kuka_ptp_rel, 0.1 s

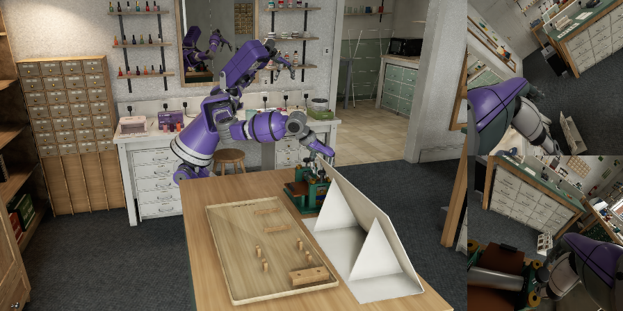R joints 131 84 -85 64 97 -69 -20, 495 -611 1024, 0 1 -100, 100 -2 0, 20, tips 15 22 124, 15 71 125, 6 43 73, -10 40 65. L joints 146 77 -62 112 84 -114 47, 402 381 1205, 0 0 -100, -94 -34 0, 96, tips 15 12 123, 21 -106 124, 4 -106 125, -13 -107 122. Torso joints 373. Base. Camera 274 -1829 1580, -8 92 -37, 100 8 -2

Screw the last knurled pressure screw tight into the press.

R: PTP_REL {A1 0.13, A2 0.56, A3 0.06, A4 1.85, A5 -1.60, A6 0.39, A7 0.31}
R: GRIP(20.3)
